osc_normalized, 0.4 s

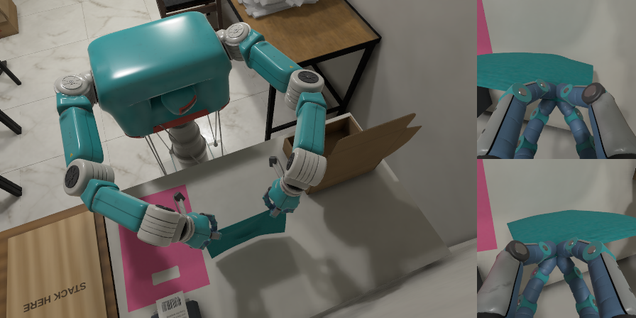R 595 -35 191, 0 43 -90, 71 64 30, 4, tips 0 -9 122, 9 0 121, 0 8 121, -8 0 121. L 599 145 189, -1 -26 -97, -69 70 -18, 3, tips 0 7 122, 8 0 121, 0 -9 122, -9 0 121. Base. Camera 811 -25 944, -46 16 -88, 39 92 -3

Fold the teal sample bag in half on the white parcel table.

[0.000, 0.000, 0.000, 0.000, 0.000, 0.000, 1.00, 0.000, -0.009, 0.009, 0.024, 0.000, 0.016, 0.000, 0.014, 0.015, -0.019, 0.000, 0.008, 0.000, 0.000, 0.000, 0.000, 0.000, 0.000, 1.00, 0.000, 0.006, 0.002, 0.013, 0.000, 0.014, 0.000, -0.013, 0.007, -0.007, 0.000, 0.008, 0.000, 0.000, 0.000]
